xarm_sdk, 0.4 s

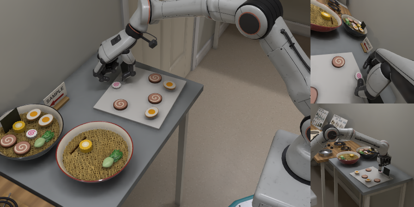R 784 -54 43, 1 1 -100, 75 67 1, 25, tips 24 34 155, 24 99 156, 9 62 106, -14 57 94, -30 55 85. Camera 176 836 955, 32 -64 -70, -90 -44 -1
arm.set_servo_cartesian([784.2, -54.4, 43.3, 179.1, 0.1, 131.7])
arm.set_gripper_position(157)
arm.move_thumb(23.7, 34.1, 155.1)
arm.move_index(23.7, 99.2, 156.4)
arm.move_middle(8.8, 61.9, 105.5)
arm.move_ring(-14.3, 57.2, 94.0)
arm.move_little(-30.5, 55.4, 84.9)

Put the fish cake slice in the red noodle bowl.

arm.set_servo_cartesian([788.1, -55.3, 18.7, 179.2, 0.1, 131.7])
arm.set_gripper_position(160)
arm.move_thumb(23.7, 34.0, 155.1)
arm.move_index(23.7, 99.3, 156.5)
arm.move_middle(8.8, 61.4, 105.3)
arm.move_ring(-14.4, 57.3, 94.1)
arm.move_little(-29.9, 55.2, 85.4)
